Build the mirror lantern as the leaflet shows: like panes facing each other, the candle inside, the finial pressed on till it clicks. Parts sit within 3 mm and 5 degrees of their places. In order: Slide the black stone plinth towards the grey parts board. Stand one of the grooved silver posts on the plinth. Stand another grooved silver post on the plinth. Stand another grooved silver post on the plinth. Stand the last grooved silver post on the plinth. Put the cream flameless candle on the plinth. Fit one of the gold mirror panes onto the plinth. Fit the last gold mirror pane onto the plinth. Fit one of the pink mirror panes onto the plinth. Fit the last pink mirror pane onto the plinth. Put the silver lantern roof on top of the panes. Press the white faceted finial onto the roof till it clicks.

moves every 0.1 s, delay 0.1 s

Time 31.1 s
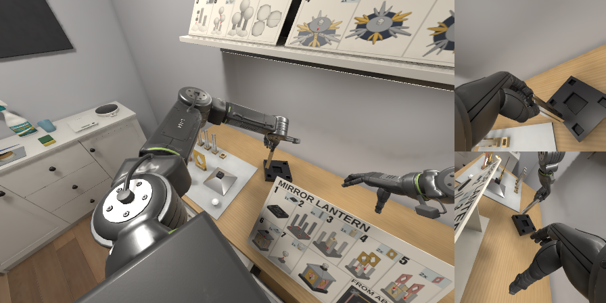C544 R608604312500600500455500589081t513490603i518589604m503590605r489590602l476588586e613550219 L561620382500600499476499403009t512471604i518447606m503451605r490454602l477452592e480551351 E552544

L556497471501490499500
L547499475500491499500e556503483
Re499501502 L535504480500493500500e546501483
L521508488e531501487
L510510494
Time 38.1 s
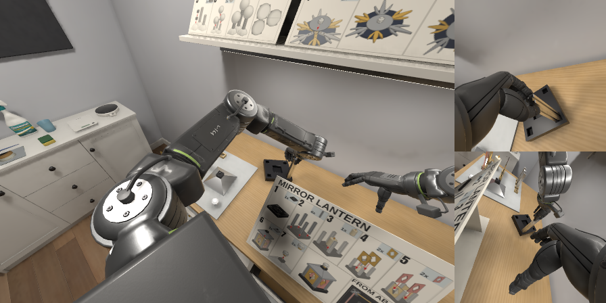C544 R608604312500600500455500589081t513490603i518589604m503590605r489590602l476588586e613548219 L583626370507600502501502400009t513471605i517447605m503451605r490454602l477452592e510551343 E552544

hold
L500502499
L500504499501499501500
L500506499
L500506499500498501500t500491497i500509497
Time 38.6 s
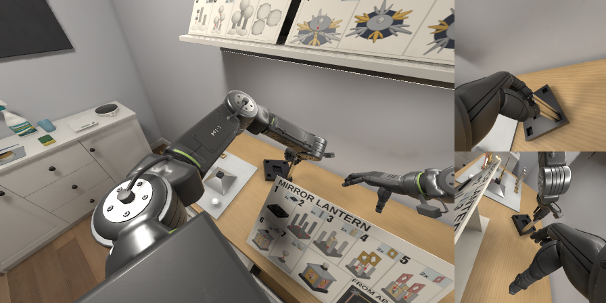C544 R608604312500600500455500589081t513490603i518589604m503590605r489590602l476588586e613548219 L583627370507600503502502400009t513471605i517447605m503451605r490454602l477452592e510551343 E552544

L500504499t500497499i500503499
L500502499t500501500i500499500m500499500r500499500
Lt500501500i500499500m500498500r500498500l500498500
Lt500502500i500498500m500497500r500497500l500497500
Lt500502500i500498500m500497500r500497500l500496500
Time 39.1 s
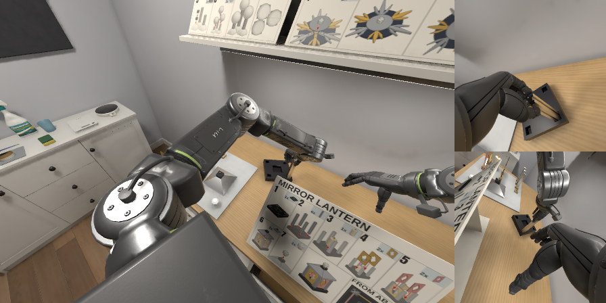C544 R608604312500600500455500589081t513490603i518589604m503590605r489590602l476588586e613548219 L583629370506600502503502400012t513473605i517445606m503451605r490453602l477451592e512552343 E552544

Lt500507500i499495500m500492501r500493500l500493500
Lt500511500i500489500m500487500r500488500l500489500
Lt500515500i500485500m500485500r500483500l498483500
Lt500515500i501486500m500485500r500482500l499482500
Li501493500r500488500l500487499
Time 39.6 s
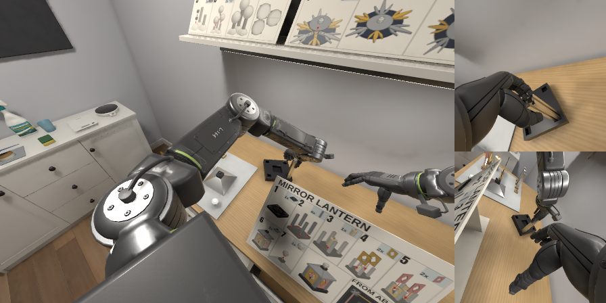C544 R608604312500600500455500589081t513490603i518589604m503590605r489590602l476588586e613548219 L583629370506600502503502400039t513485605i517432606m503436605r490437602l476435593e512553342 E552544

Li501499500r500493500
hold
L499499499
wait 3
L499498499
L499493499e503496499
L499486499e502491499
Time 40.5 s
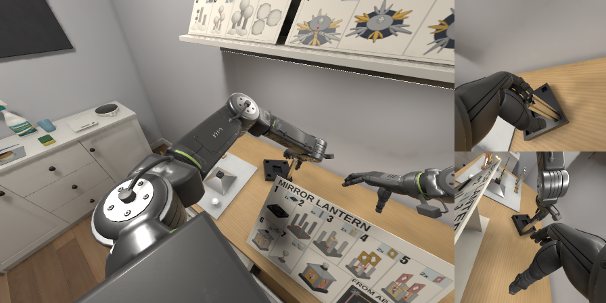C544 R608604312500600500455500589081t513490603i518589604m503590605r489590602l476588586e613548219 L583629370506600502503502400052t513493605i518428606m503428605r489428602l477426591e512552343 E552544

L497478500
L492475503500502500500t500498500i500502500m500503500r500502500l500504500
L481480509500504501500t500492500i500507500m500509500r500508500l500506500
L469488515500506501500t500499500i500501500m500502500r500506500
L456494522500509501500t500494500i500502500m500501500r500506500l500504500
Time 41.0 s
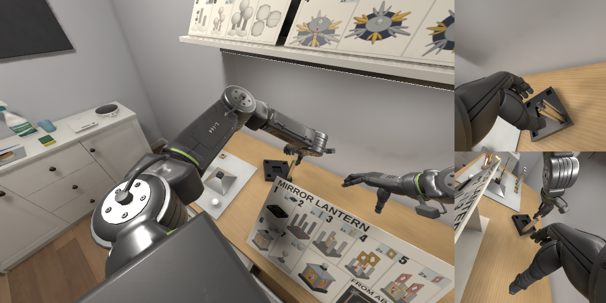C544 R608604312500600500455500589081t513490603i518589604m503590605r489590602l476588586e612548219 L580622371506600502501502400048t513491605i518431606m503431605r490430602l477430592e508548344 E552544

L447497527500510501500t500499500i500503500m500502500r500502500l500503500e445494516
L441497530500512501500t500496500i500505500m500505500r500504500l500505500e438498514
L439498531500512501500t500496500i500506500m500505500e435504510
L439498531500512501500t500495500m500504500
L440498530500512502500t500497499i500503499m500501499
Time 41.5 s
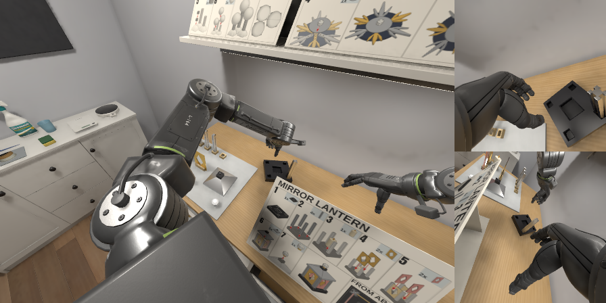C544 R608604312500600500455500589081t513490603i518589604m503590605r489590602l476588586e613549219 L559621383505600502486502401037t513486605i518436606m503437605r490437603l477436591e484546351 E552544

L440497530500512502500t500491498i499506499m500504499e438511496
L440497530500512502500t500499500i500501500m500501500e442510492
L439497531500512501500i500499500e447508489
L440497531500512501500
L440497531500512501500m500499500
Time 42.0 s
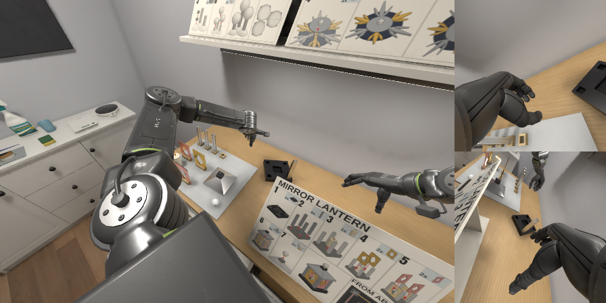C544 R608604312500600500455500589081t513490603i518589604m503590605r489590602l476588586e613549219 L533620396503600501468502405028t513481604i518440605m503440605r490438603l477437591e457550349 E552544

L440497530500512501500
L440497530500512501500
L440497530500512501500
L441497530500512501500
L443498529501511501500
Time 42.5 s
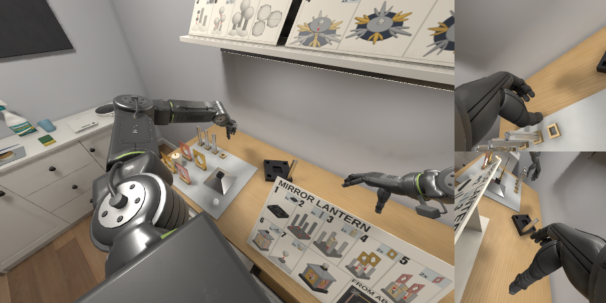C544 R608604312500600500455500589081t513490603i518589604m503590605r489590602l476588586e613549219 L508619410502600500452500412031t513482605i518439605m503439605r490438603l477437591e441553343 E552544

L450499525501510501500
L460501520501508501500
L474505512
L486508506501503501500
L494507501
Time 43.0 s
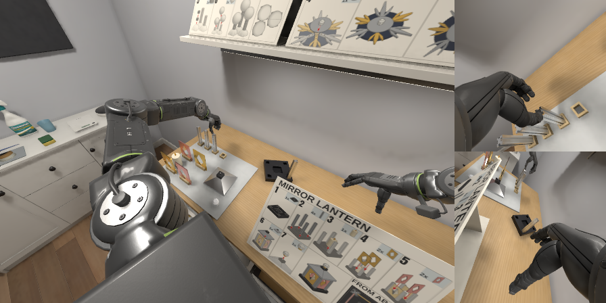C544 R609604312500600500455500589081t513490603i518589604m503590605r489590602l476588586e613549219 L488620421501600500440500420031t513482605i518439605m503439605r490438603l477437591e438554341 E552544

hold
hold
L500499498
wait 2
L500502498
L500507498
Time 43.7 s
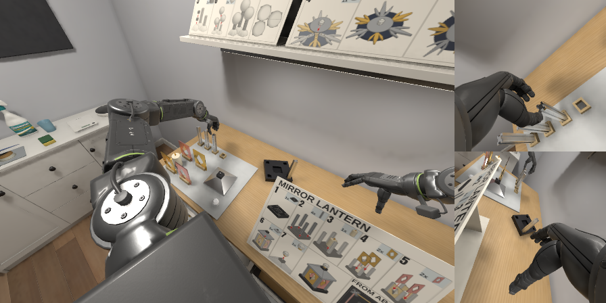C544 R609604312500600500455500589081t513490603i518589604m503590605r489590602l476588586e613549219 L486622422500600500439500421031t513482605i518439605m503439605r490438603l477437591e438554341 E552544

L500514498
L500518498
L500518498
L501513498
L500507498
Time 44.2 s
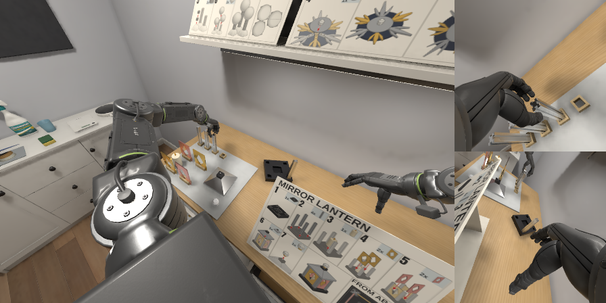C544 R609604312500600500455500589081t513490603i518589604m503590605r489590602l476588586e613549219 L486628422500600500439500421031t513482605i518439605m503439605r490438603l477437591e440555342 E552544

hold
hold
Lt500497500i500502500m500503500r500504500l500504500
Lt500495500i500504500m500505500r500506500l500506500
Lt500495500i500504500
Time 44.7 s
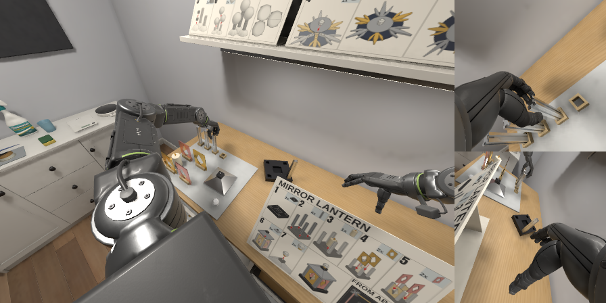C544 R609604312500600500455500589081t513490603i518589604m503590605r489590602l476588586e613549219 L486630422500600500439500421030t513482605i518439605m503439605r490439603l477438591e441555343 E552544

Lt500495500i500504500m500505500r500506500l500505500
Lt500496500i500504500m500505500r500506500l500505500
Lt500496500i500504500m500505500r500506500l500505500
Lt500495500i500504500m500505500r500506500l500505500
Lt500499500i500504500m500503500r500506500l500505500
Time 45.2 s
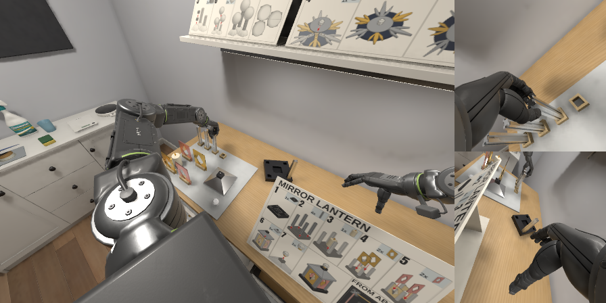C544 R609604312500600500455500589081t513490603i518589604m503590605r489590602l476588586e613549219 L486630422500600500439500421016t513475605i518445605m503447605r490448603l476446592e441555343 E552544

Lt500498499i500501500m500501499
Lt500492498i500502499m501502499r500501499
Lt501486496i500504499m501503499
Lt501483495i499507498m500504499
L500498498t501485495m500505498
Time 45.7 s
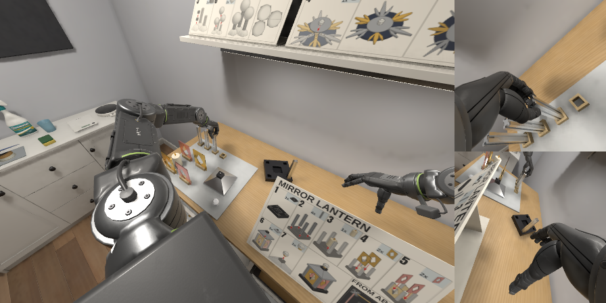C544 R609604312500600500455500589081t513490603i518589604m503590605r489590602l476588586e613549219 L486630422500600500439500421013t513473605i518447605m504448606r490453602l476451591e441555343 E552544

L500493498i499511497m500505498r500501500
L500486498l501501500
L502477497t500492497i500509497m500502499
L506473496500499500500t500491497i500509497m500501500
L516476493500498500500t500489497i500510497
